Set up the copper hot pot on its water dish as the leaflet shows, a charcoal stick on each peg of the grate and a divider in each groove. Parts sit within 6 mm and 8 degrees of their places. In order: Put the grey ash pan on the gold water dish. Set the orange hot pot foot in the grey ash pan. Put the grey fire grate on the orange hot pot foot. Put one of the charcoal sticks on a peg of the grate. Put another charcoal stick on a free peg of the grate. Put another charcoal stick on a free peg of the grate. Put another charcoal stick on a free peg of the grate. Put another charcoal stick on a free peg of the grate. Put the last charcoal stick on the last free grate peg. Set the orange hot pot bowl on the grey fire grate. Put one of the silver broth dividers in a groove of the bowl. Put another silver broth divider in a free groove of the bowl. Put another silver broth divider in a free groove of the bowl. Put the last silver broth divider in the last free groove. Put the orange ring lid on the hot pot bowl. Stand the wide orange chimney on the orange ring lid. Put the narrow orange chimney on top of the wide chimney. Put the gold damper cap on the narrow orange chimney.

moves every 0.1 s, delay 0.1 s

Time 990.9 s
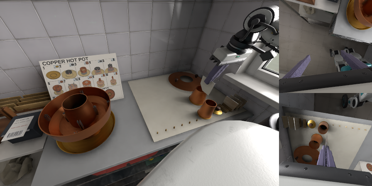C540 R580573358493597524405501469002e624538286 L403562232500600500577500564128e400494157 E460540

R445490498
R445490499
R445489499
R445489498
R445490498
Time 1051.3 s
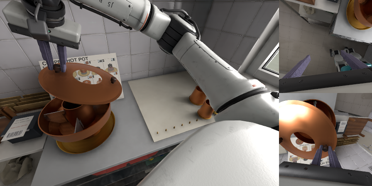C540 R424543331455585528411462473023e520516331 L403562232500600500577500564128e400494157 E460540

R475508481
R487511489
R496510496
R500505498
hold
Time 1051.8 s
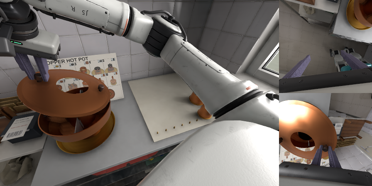C540 R417548326454584528412461473023e514518328 L403562232500600500577500564128e400494157 E460540

hold
R501499500501500498500
R501499500
R501501499
R500505499500500500500
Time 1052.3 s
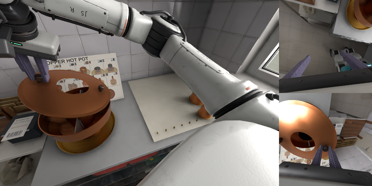C540 R417548325455585529412462473023e514518328 L403562232500600500577500564128e400494157 E460540

R499511499501499499500
R498517499502499497500
R496518498502500495500
R495516497502500494500
R495516498503500492500
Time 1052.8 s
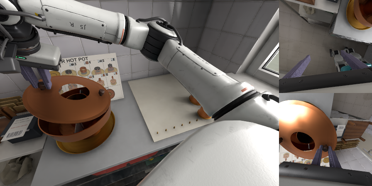C540 R415557325458586530410466472023e511521327 L403562232500600500577500564128e400494157 E460540

R494519498504500490500
R493519497504500489500
R493518497504500489500
R494518497504500490500
R495519498504500490500
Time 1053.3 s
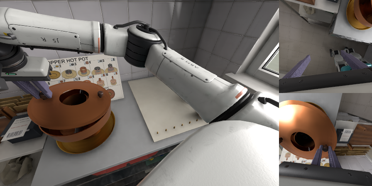C540 R411568324474590535406485470023e499522319 L403562232500600500577500564128e400494157 E460540

R495518498503500490500
R496516498503500491500
R499514498503500492500
R500512499503500492500
R501510500502500493500
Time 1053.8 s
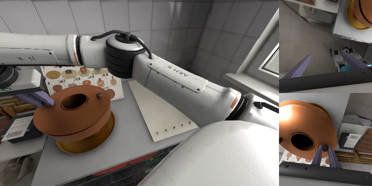C540 R409577323488591539405501470023e490525310 L403562232500600500577500564128e400494157 E460540

R500507499502500495500
R501503500502500496500
hold
R501499500
hold
hold
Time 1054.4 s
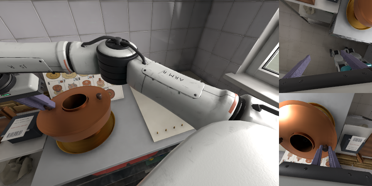C540 R408580323492591540405505470023e488526308 L403562232500600500577500564128e400494157 E460540

R501500500500500500512
hold
hold
hold
hold
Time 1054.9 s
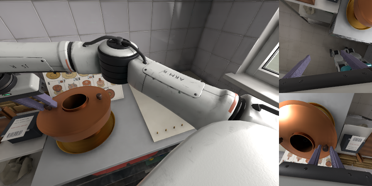C540 R409580323491591540405505470035e488526308 L402562232500600500577500564128e400494157 E460540

hold
hold
hold
R500493499
R501485500
R503474501
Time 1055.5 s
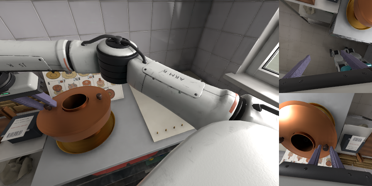C540 R409577323492591540405505470035e488524307 L403562232500600500577500564128e400494157 E460540

R507467502500500500540
R517468505500500500540
R525476508500500500540
R523486508499498499540
R518493505499495498537
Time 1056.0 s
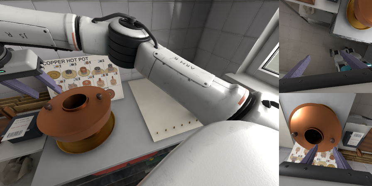C540 R417563326491591541405505469073e493517312 L402562232500600500577500564128e400494157 E460540

R520497505498490497500
R526498507497486496500
R533500509496484496500
R537502510495482495500
R541505511495482495500
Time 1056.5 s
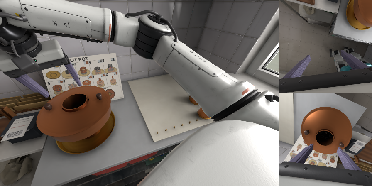C540 R433562330487594532417508444100e512517327 L402562232500600500577500564128e400494157 E460540

R545507512495482495500
R549509513496482495500
R551510514496482495500
R552511514495483495500
R552512514495483495500
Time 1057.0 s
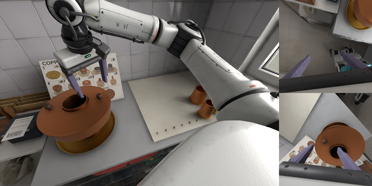C540 R459567337486597521441509419100e539524338 L402562232500600500577500564128e400494157 E460540

R552511514496482495500
R552511514496482494500
R552510514495482494500
R553511514495482495500
R553511514496482495500
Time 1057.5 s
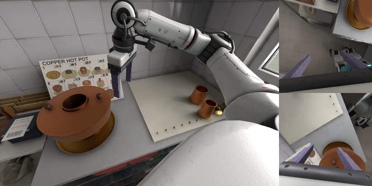C540 R488573345489599509473505404100e566531338 L403562232500600500577500564128e400494157 E460540

R553510514497482495500
R552510515498482494500
R553510516501483494500
R552510516502483494500
R553510516502482494500
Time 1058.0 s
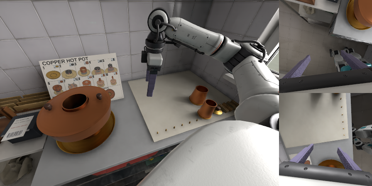C540 R516578353496600505506505400100e587535331 L402562232500600500577500564128e400494157 E460540

R553510516502482494500
R552510517503482494500
R552510517502482494500
R553510517502482494500
R553510516502482494500
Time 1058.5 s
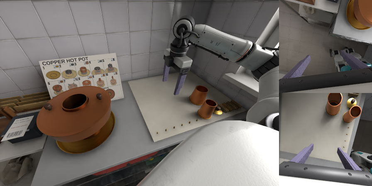C540 R542583361503600508537507407100e601537321 L403562232500600500577500564128e400494157 E460540

R552509516503482494500
R552509517503482494500
R552510517502482494500e518503476 Le500500499
R553510517502482494500
R552509517503482494500
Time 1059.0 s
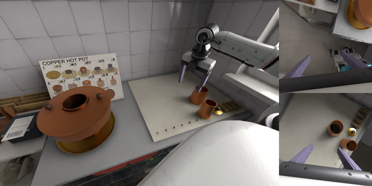C540 R574589371510598516569505428100e615538305 L402562232500600500577500564128e400494157 E460540

R549509516503482494500
R544508514502484495500
R533506511501489496500
R521504507501493497500
R509502503
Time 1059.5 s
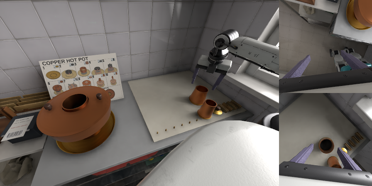C540 R593593378513597521584501446100e619537298 L402562232500600500577500564128e400494157 E460540

hold
hold
hold
hold
R500506501
R499514501e501503500
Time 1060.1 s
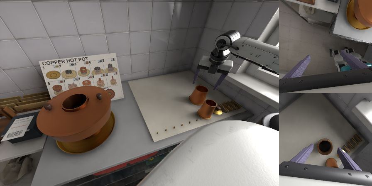C540 R595593378513597522585500448100e619537297 L403562232500600500577500564128e400494157 E460540

R499523501e501503499
R499528500e501501498
R500524499
R501515500
R500507500
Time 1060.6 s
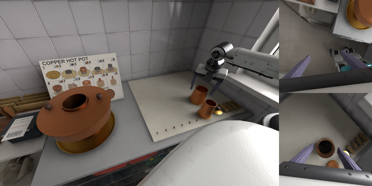C540 R595605378513597522585500447100e619537297 L403562232500600500577500564128e400494157 E460540

hold
hold
R500499500501500500460
R500499500500500500460
R500500500500500500460
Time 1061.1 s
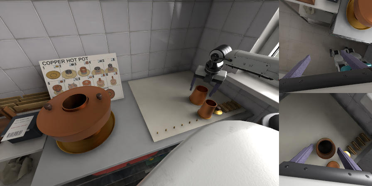C540 R595606378513596523585500448100e620537296 L402562232500600500577500564128e400494157 E460540

hold
R500500500500500499460
R500500501500500500490
R500500500500500500490
R500500500500500500490
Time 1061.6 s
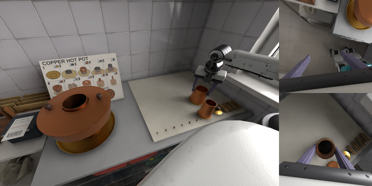C540 R595606378513597522585500448075e620537297 L403562232500600500577500564128e400494157 E460540

hold
hold
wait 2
R498495500
R495490499
R483485495
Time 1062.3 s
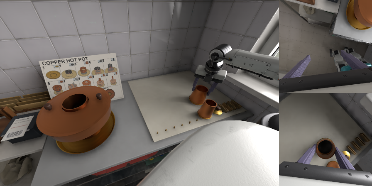C540 R594604378514597522585500448075e619537297 L402562232500600500577500564128e400494157 E460540

R471481491
R461478488
R455478487
R452479486
R452480486
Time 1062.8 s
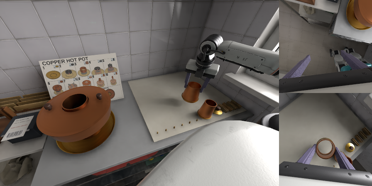C540 R573593372514596522585500447075e616537303 L402562232500600500577500564128e400494157 E460540

R452480486
R452480486
R452480486
R451481486
R451481485e468496529
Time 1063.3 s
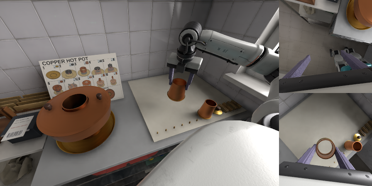C540 R547583364514596522585500447075e603537319 L402562232500600500577500564128e400494157 E460540

R452481485e465493528
R452480486e462492527
R452481486e459491525
R452481486e458484521
R452480486e457479517
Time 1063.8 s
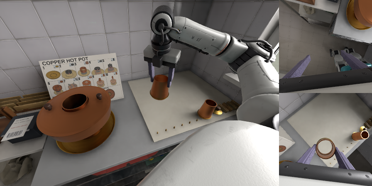C540 R523574357514597522585500447075e586534331 L403562232500600500577500564128e400494157 E460540

R452480485e457477513
R451481485e457471508
R451481486e458465502
R452480486e459461496
R452480485e459460491
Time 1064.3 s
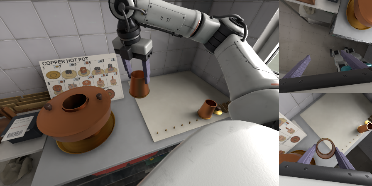C540 R494562348514597522585499447075e557515336 L403562232500600500577500564128e400494157 E460540

R452480485e458460486
R452481485e458462481
R452481486e457466476
R452480486e455476477
R452480486e453487479
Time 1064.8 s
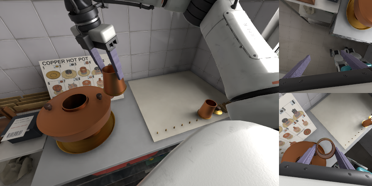C540 R468552340514597522585499447075e533496326 L403562232500600500577500564128e400494157 E460540

R451484485e451494477
R451487485e451494470
R450492485e449499467
R451497486e449508468
R458511488
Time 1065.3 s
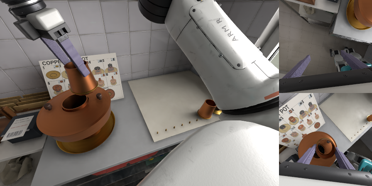C540 R441546332514597521585499447075e505496310 L403562232500600500577500564128e400494157 E460540

R469521492
R483522496
R494516499
R499508500
hold
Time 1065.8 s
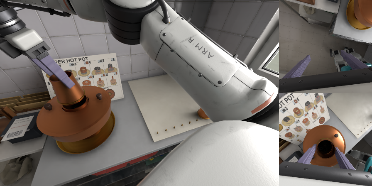C540 R432555329514597522585500448075e497502306 L403562232500600500577500564128e400494157 E460540

hold
R500505500
R500510501501500500500
R500512501
R500511500
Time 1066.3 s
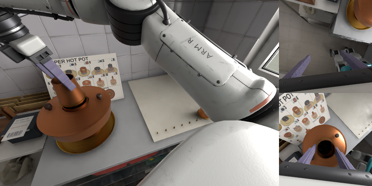C540 R432559330513596523585501448075e497503307 L403562232500600500577500564128e400494157 E460540

R501509499
R500507499
R500504500
hold
hold
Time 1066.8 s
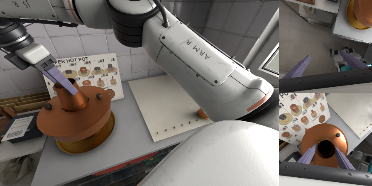C540 R432562330514596523585500448075e498504309 L403562232500600500577500564128e400494157 E460540

R500500500500499500515
hold
R500500500500500500500
hold
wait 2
R500493500
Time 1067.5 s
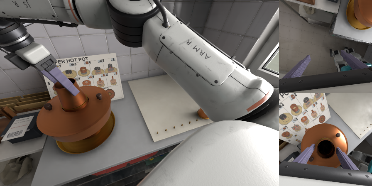C540 R432562330513596523585500448090e498504309 L403562232500600500577500564128e400494157 E460540

R500486500
R500476500
R502470500
R511467500
R523469502500500500490
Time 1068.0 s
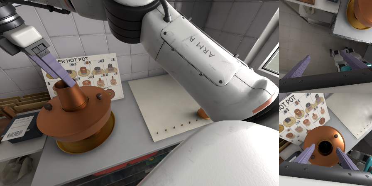C540 R434549330513596523586500448090e498499306 L403562232500600500577500564128e400494157 E460540

R538479505500498500500
R548492506501495499500e552479526
R552503507501494499500e556485527
R552510506500495499500e556493525
R552514506500495499500
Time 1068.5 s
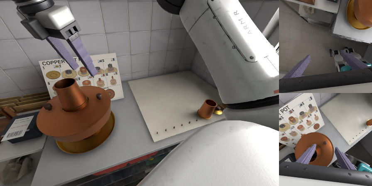C540 R456545332512596526589501454080e519491316 L402562232500600500577500564128e400494157 E460540

R551516506500495499500
R551517506500495499500
R551518506500496499500
R551519506500496498500
R551519506500496498500e549514506
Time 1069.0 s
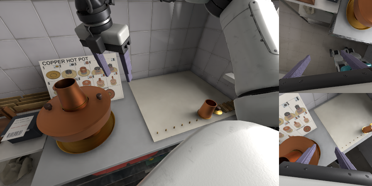C540 R486555336509595528593501464080e554495327 L402562232500600500577500564128e400494157 E460540

R551518505500496498500e551517503
R550518505500496499500e551522500
R550518506500496499500
R550518506500496499500
R550518506500496499500
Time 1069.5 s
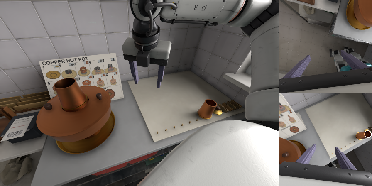C540 R511563339508595529596501471080e577505327 L403562232500600500577500564128e400494157 E460540

R550518506500495499500
R551517506501495498500
R551517506501496498500
R550518506501496499500
R550518506501496499500
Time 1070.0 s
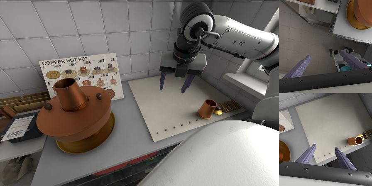C540 R540574342505595531598501481080e607537315 L403562232500600500577500564128e400494157 E460540

R550517506501495499500
R551518506500495498500e523543454
R552518506500496498500e523528447
R552518506501496498500e522516442
R552517506501496499500e519506441
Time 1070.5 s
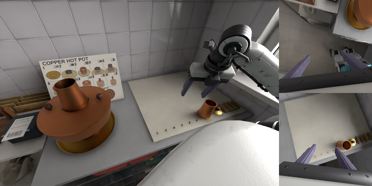C540 R568584345503595533599501490080e620558288 L402562232500600500577500564128e400494157 E460540

R551517506501496499500e515496443
R548516506501496499500e511489450
R543514506501497499500e506492462
R532510504501498499500
R519506502
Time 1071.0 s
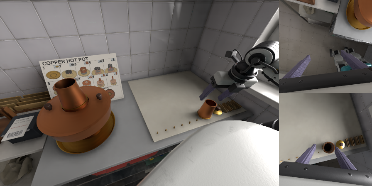C540 R591592348501594534600500497080e625556265 L402562232500600500577500564128e400494157 E460540

R509503501
hold
hold
hold
R499500500500499500500
R499501500
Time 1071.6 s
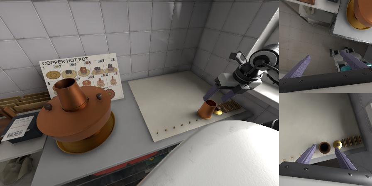C540 R593593348501594534600500497080e625556263 L402562232500600500577500564128e400494157 E460540

R499507501
R499514502
R499523501e499506493
R499528500e498508492
R499523500501499500500e498506492
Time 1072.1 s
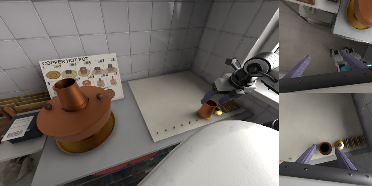C540 R593602349501594534600500498080e625558261 L403562232500600500577500564128e400494157 E460540

R500515500e499503494
R500507500
R500503499
hold
R500500500500501500460
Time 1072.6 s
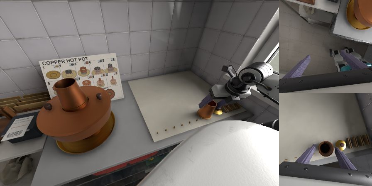C540 R593606348501594535600500498080e625559259 L403562232500600500577500564128e400494157 E460540

R500499500500500500460
R500500500500500500460
R500500500500500500460
R500500500500500500490
R500500500500500500490
R500500500500500500490
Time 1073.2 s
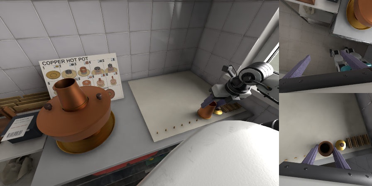C540 R593606348501594535600500498057e625559259 L403562232500600500577500564128e400494157 E460540

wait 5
R499493500
R496485500
R485475498e501496514
R473467497e501495523
R463465496500499500500e501492531
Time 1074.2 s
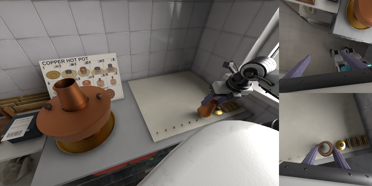C540 R588598348501594535600500498057e625557265 L402562232500600500577500564128e400494157 E460540

R456468495500497500500
R453471495500496500500e498478541
R451473495500496500500
R450475494500496501500
R449476494500497501500
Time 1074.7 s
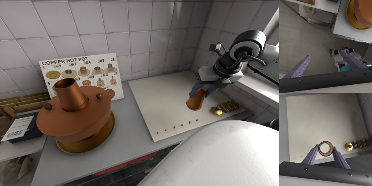C540 R567583345500594535600499503057e624549283 L403562232500600500577500564128e400494157 E460540

R449477495499497501500
R449477495500497500500
R449476495500497500500
R449476494500497501500
R449477494500496501500e456475541
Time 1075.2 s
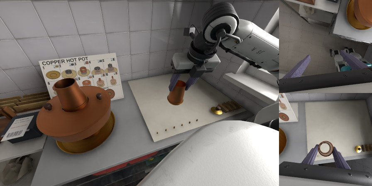C540 R539570342498594534600499508057e609537313 L402562232500600500577500564128e400494157 E460540

R449477494e453471535
R450476494500497500500
R449477494500496501500e452472522
R449477494501496501500e455466513
R450477494501497501500e458459504
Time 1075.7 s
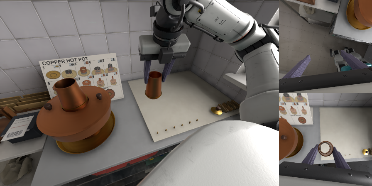C540 R509557338495594533599500515057e578518332 L403562232500600500577500564128e400494157 E460540

R450476494500497501500e459458498
R449476494500497501500e459460493
R449476495501497501500e458464490
R450476495501496501500e456473491
R450476494500496501500e454480491
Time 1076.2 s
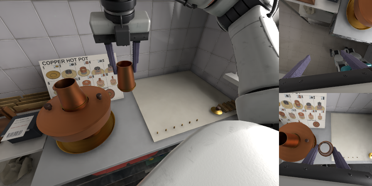C540 R481544335494594534598499519057e554498329 L403562232500600500577500564128e400494157 E460540

R449477494500497501500e453485488
R449478494501497501500e453487485
R448479494501496501500e453489483
R448481495501495501500e452492480
R448484495501495501500
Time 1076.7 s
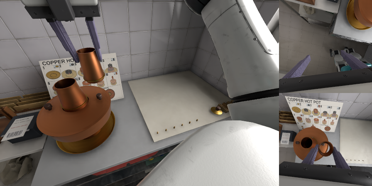C540 R453532332492594533597499526057e527491320 L402562232500600500577500564128e400494157 E460540

R451492495501496501500
R457500495500497501500
R472508498
R487512500501498501500
R497508501
